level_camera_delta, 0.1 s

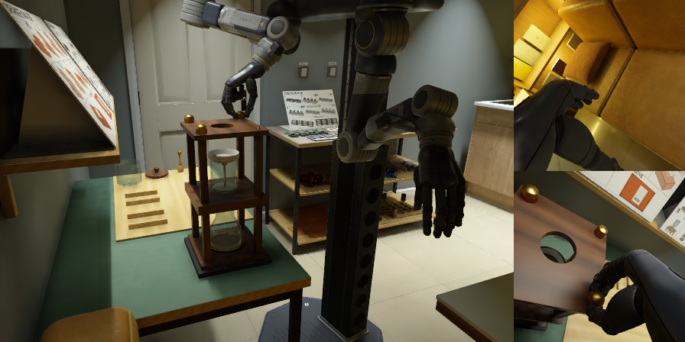R -44 163 995, 0 100 0, -100 0 -9, 17, tips 15 30 124, 24 62 125, 6 63 125, -10 43 56, -22 42 51. L 332 310 653, 0 100 0, 21 0 98, 96, tips 15 12 123, 21 -106 124, 4 -106 125, -13 -107 122, -28 -104 102. Base. Camera 547, 0 32 95, 100 0 0

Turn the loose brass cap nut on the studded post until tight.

R500498500501550500485t503519493i498489496m500491496r500499500l500500500 L500500500500500500500 B500500500
